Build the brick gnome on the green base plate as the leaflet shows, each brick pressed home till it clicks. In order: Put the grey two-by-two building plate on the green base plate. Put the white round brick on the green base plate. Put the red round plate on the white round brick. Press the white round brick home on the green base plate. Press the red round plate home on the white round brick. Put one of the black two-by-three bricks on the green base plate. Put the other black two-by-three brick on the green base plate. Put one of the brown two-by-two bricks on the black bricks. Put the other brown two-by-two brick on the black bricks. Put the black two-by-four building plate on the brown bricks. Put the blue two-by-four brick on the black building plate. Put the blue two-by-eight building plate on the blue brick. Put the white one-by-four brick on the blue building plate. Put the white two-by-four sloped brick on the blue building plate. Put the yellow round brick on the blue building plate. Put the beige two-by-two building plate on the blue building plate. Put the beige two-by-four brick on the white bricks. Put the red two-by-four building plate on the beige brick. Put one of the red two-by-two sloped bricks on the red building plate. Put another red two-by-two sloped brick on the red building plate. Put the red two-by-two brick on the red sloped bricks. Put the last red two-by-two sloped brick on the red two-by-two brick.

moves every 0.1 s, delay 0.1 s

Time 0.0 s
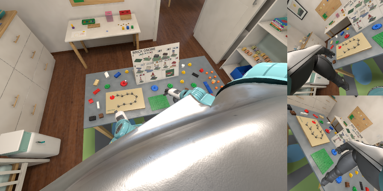C560 R540666335500600500446500584096t515488623i521606624m504606625e597591264 L470657297500600500554500416096t515512623i521394624m504394625e445612213 E467560

hold
E510497
E535491
E567482
E594475
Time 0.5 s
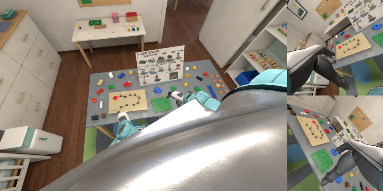C559 R548666331500600500453500588096t515488623i521606624m504606625e599591256 L475657299500600500547500412096t515512623i521394624m504394625e443612217 E471559

E604473
E594476
E565483
hold
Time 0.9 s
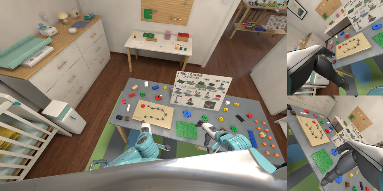C553 R583668299500600500494500600096t515488623i521606624m504606625e599593210 L503659300500600500506500400096t515512623i521394624m504394625e440614239 E495553

hold
hold
hold
hold
hold
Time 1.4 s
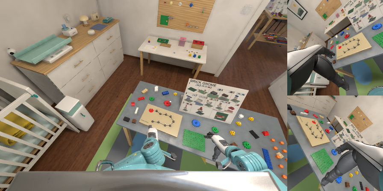C551 R588669292500600500502500600096t515488623i521606624m504606625e596593201 L508660299500600500499500400096t515512623i521394624m504394625e441614243 E500552

hold
Lm500503500
Li498500500m500520498
Li496500500m500547483
Li495500500m502555459
Lm502538455
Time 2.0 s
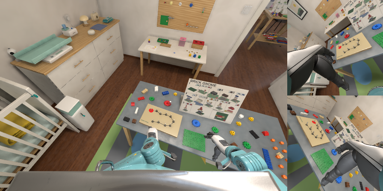C551 R588669292500600500502500600096t515488623i521606624m504606625e596593201 L508660299500600500499500400084t515512623i518395624m504431615e441614243 E500552

Li498500500m502514468
hold
hold
R501492506 L499495500500514500500t500499500i500501500
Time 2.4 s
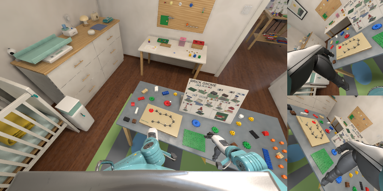C551 R588669292500600500502500600096t515488623i521606624m504606625e596593201 L508660299500600500499500400072t515512623i516395624m506456575e441614243 E500552

R503482513500501500500 L499490500500527500500t500494501i500507501
R505471522500502500500 L498489500500533500500t500489501i500512501
R507464527500504500500 L499490500500534500500t500486500i500515497e466494526
R508457532500505500500 L499492499500534500500t500487496i500514491e467490530
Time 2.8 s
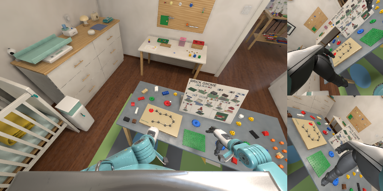C551 R590660299500600500504500600096t515488623i521606624m504606625e599593204 L508656299500600500462500407058t515504624i516405625m506456574e432614247 E500552

R509453534500505500500 L499492500499534500500t500488489i500513483
R509452536500505500500 L499492500499534500500t500488484i500511487
R509453535500505500500 L499492500499534499500t500491487i500503493
R508456533500505500500 L499493500499534499500i500502498
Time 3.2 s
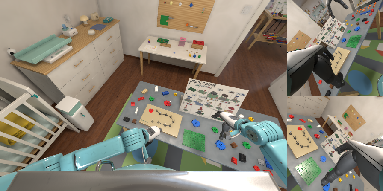C551 R593640313500600500511500599096t515488623i521606624m504606625e604594215 L507653299499600501422500437031t516486611i516423609m506456574e420609261 E500552

R508460529500504500500 L499493500499534500500t500501500i500498500
R506469523 L499494500499535500500t501496499i501505498m500500499
R504479516500501500500 L499494500499535500500t500498499i500501500m500501500
R502489508 L499493501499534499500t500497499i501504499m500500499
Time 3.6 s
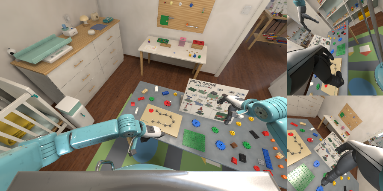C551 R596625324500600500516500599096t515488623i521606624m504606625e609592230 L507650298499600501402500482027t516482608i516425607m506456574e414600275 E500552

L500493500499534500500t500500499i500499500m500500501
L500493500500534500500i500499500
L500493500500534500500
L499493500499534500500
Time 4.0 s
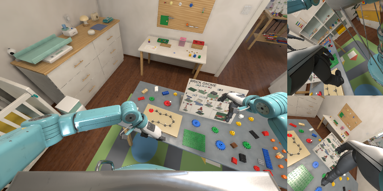C551 R597623325500600500516500599096t515488623i521606624m504606625e610591232 L507647298500600501405500531026t516482606i517425607m506457575e416591288 E500552

L500493500499534500500
L500493500500534500500
L500493500500534500500
L499493499500534500500
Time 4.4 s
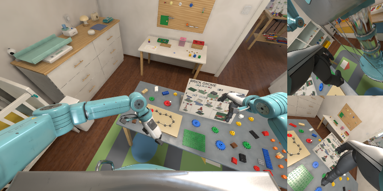C551 R597623325500600500516500599096t515488623i521606624m504606625e610591232 L507644298500600500432500573026t516482606i516425607m506457575e425585295 E500552

L499492499500534501500
L499491500500534501500
L500491500500534500500
L500490500500534500500
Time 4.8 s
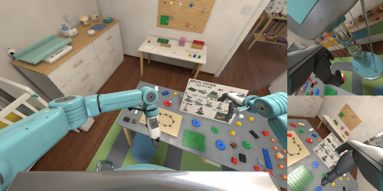C551 R597623325500600500516500599096t515488623i521606624m504606625e610591232 L506641298500600500475500597026t516482606i516425607m506457575e437581299 E500552

L499490500500531501500
L499493499500519501500
hold
L499500500
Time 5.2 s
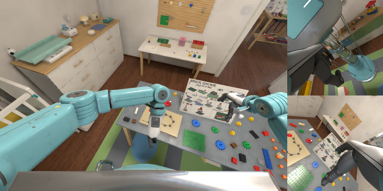C551 R597623325500600500516500599096t515488623i521606624m504606625e610591232 L506637298500600500510500599026t516482606i516425607m506457575e447577301 E500552

hold
hold
B500497499
B501491497
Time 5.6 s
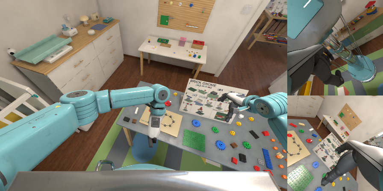C551 R597623325500600500516500599096t515488623i521606624m504606625e610591232 L506637298500600500510500599026t516482606i516425607m506457575e447576301 E500552

B502483495
B503477492
B504471490
B505465488
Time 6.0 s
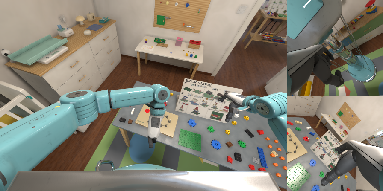C551 R597623325500600500516500599096t515488623i521606624m504606625e609591233 L506637298500600500510500599026t516482606i516425607m506457575e445576300 E500552

B506459487
B506453485
B506449483
B506445482
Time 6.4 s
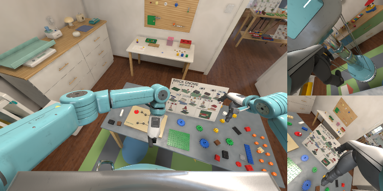C551 R597623325500600500516500599096t515488623i521606624m504606625e608591233 L506637298500600500510500599026t516482606i516425607m506457575e444577300 E500552

B507441481
B508437479
B508434478
B508432478
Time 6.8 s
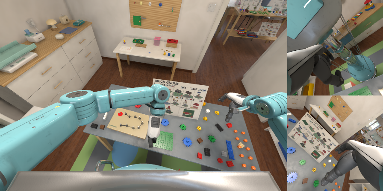C551 R597623325500600500516500599096t515488623i521606624m504606625e607591233 L506637298500600500510500599026t516482606i516425607m506457575e443577300 E500552

B508430477
B508429476
B508429477
B508429477
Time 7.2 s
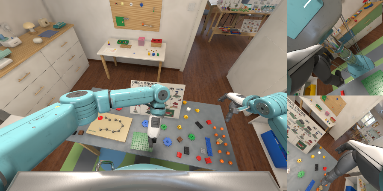C551 R597623325500600500516500599096t515488623i521606624m504606625e606591233 L506637298500600500510500599026t516482606i516425607m506457575e443576300 E500552

B508430477
B508431477
B508434478
B508436479
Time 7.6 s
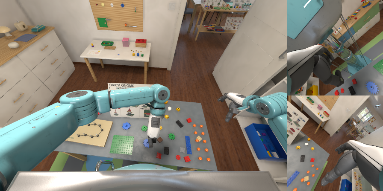C551 R597623325500600500516500599096t515488623i521606624m504606625e606591233 L506637298500600500510500599026t516482606i516425607m506457575e443576300 E500552

B508440480
B507444481
B506448483
B506452485
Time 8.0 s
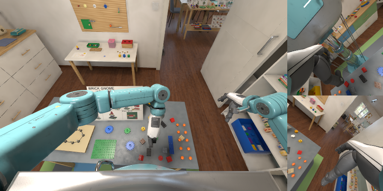C551 R597624325500600500516500599096t515488623i521606624m504606625e607591232 L506637298500600500510500599026t516482606i516425607m506457575e444576300 E500552

B505458486
B505464488
B504469490
B503475492
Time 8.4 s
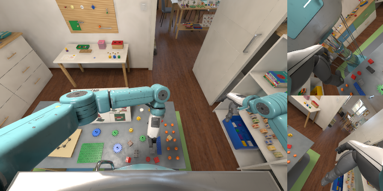C551 R597624325500600500516500599096t515488623i521606624m504606625e608591232 L505637298500600500510500599026t516482606i516425607m506457575e445576300 E500552

B502482494
B502489496
hold
hold
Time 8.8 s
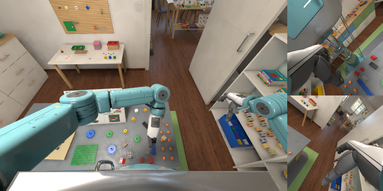C551 R597624325500600500516500599096t515488623i521606624m504606625e609591232 L505637298500600500510500599026t516482606i516425607m506457575e446576301 E500552

hold
hold
hold
hold
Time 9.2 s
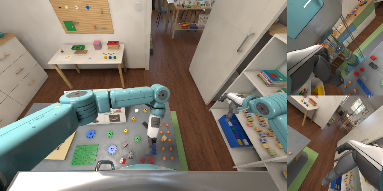C551 R597623325500600500516500599096t515488623i521606624m504606625e610591232 L506637298500600500510500599026t516482606i516425607m506457575e447576301 E500552

hold
hold
hold
hold
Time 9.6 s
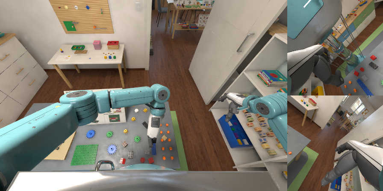C551 R597623325500600500516500599096t515488623i521606624m504606625e610591232 L506637298500600500510500599026t516482606i516425607m506457575e447577301 E500552

R500501500 L500501500
R500504500e500504500 L500504500e500508498
R500509500e500509500 L500509500e500516496
R500513500e500514500 L500513500e500521496
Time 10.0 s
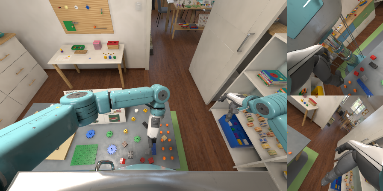C551 R597624325500600500516500599096t515488623i521606624m504606625e610591232 L506637298500600500510500599026t516482606i516425607m506457575e447577300 E500552

R500517500e500517500 L500517500e500524497
R500522500e500520500 L500522500e501527497
R500526500e499522499 L500526500e502529496
R500525500e499522499 L500524500e501527497
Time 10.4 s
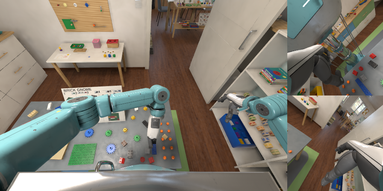C551 R597624325500600500516500599096t515488623i521606624m504606625e610590232 L506638298500600500510500599026t516482606i516425607m506457575e447579298 E500552

R500523500e500521500 L500523500e501526498
R500521500e500521500 L501522500e500525499
R500521500e500521500 L500522500e500525500
R500522500e500521500 L500521500e500525500
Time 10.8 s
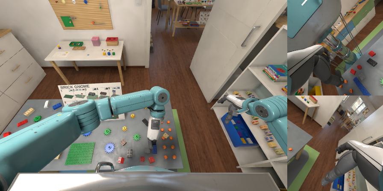C551 R597625324500600500516500599096t515488623i521606624m504606625e610591230 L506639296500600500510500599026t516482606i516425607m506457575e448582296 E500552

R500521500e501521501 L500520500e500524500
R500521500e500521501 L500521500e500524500
R500520500e500520501 L500521500e500524500
R500520500e501520501 L500520500e500523501
